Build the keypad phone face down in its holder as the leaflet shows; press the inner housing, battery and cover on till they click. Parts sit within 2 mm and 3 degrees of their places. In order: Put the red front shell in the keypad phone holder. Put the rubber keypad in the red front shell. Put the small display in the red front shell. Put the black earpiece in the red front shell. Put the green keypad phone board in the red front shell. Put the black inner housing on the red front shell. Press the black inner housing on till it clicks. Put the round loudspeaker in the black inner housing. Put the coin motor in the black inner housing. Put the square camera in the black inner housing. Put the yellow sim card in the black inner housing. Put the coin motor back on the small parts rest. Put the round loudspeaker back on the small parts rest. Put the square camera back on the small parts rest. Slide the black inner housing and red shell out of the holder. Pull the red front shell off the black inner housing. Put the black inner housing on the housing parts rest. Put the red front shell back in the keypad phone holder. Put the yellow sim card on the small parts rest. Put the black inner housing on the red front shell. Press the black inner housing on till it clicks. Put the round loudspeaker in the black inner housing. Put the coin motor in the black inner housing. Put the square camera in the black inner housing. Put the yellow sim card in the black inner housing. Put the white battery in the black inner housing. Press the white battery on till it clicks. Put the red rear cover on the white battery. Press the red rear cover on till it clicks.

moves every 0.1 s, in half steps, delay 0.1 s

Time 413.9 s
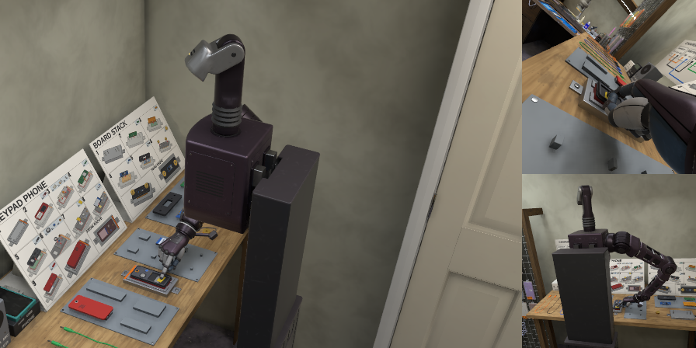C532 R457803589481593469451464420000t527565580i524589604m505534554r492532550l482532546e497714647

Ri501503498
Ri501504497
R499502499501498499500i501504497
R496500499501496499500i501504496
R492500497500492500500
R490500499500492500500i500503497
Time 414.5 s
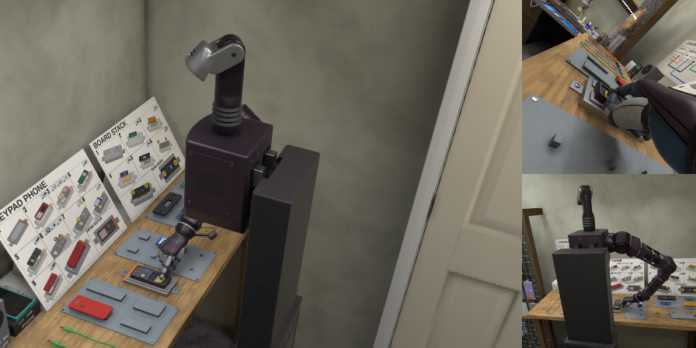C532 R457803589482593469452464420000t527565580i524592603m505534554r492532550l482532546e496714647

R490500499500492500500i500501500
R490498499500492500500i500499501
R492498497500494500500
R497500497
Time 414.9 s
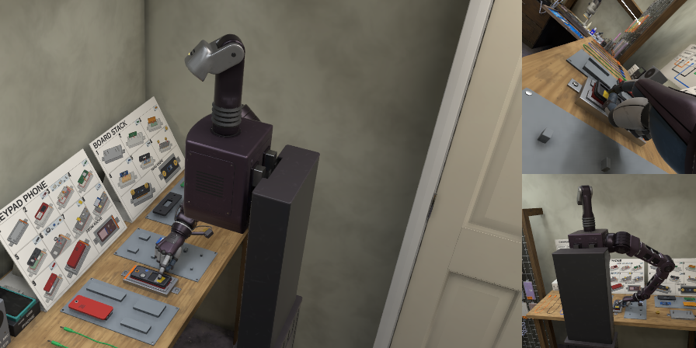C532 R454803589484593468458464417000t527565580i525593601m505534554r492532550l482532546e491713647

hold
hold
hold
R504500499
R509500497
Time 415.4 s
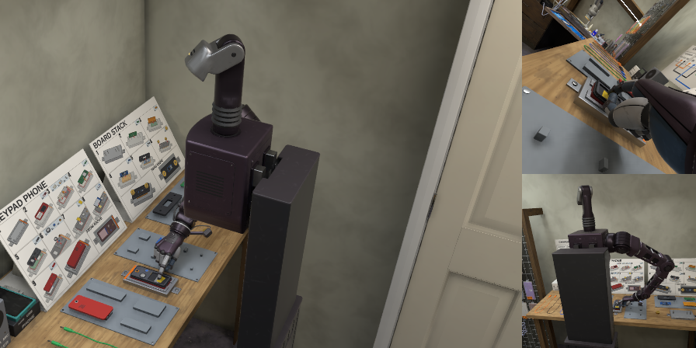C532 R454803589484593468459464416000t527565580i525593601m505534554r492532550l482532546e491714647

R507500499
R504502499
hold
R500502497
